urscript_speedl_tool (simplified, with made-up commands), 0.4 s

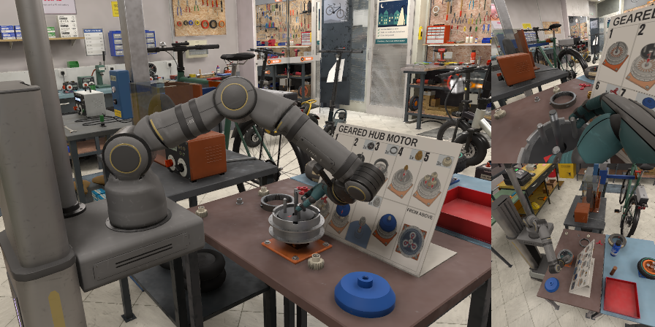R 125 398 947, -73 62 29, 37 0 93, 51, tips 13 8 105, 17 71 105, 3 71 105. Base. Camera 520, -1 29 96, 100 4 0

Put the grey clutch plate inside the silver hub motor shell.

speedl(in_tool([-0.007, 0.000, 0.006, 0.00, 0.00, 0.00]), a=5)
rq_move(142)
set_thumb([-0.002, -0.006, 0.001])
set_index([0.000, 0.004, 0.000])
set_middle([0.000, 0.000, 0.000])
set_base([0.000, 0.000, 0.000])
